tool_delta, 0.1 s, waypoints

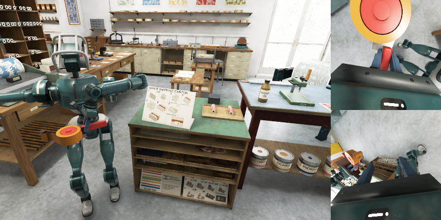R -841 467 800, 60 79 -11, -78 61 15, 70. L -412 519 833, -28 94 -19, -55 0 84, 22. Base. Camera 786, 1 44 90, 100 -1 0

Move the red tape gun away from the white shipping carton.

R499500499500500501500 L500500498501500499479 B560505601
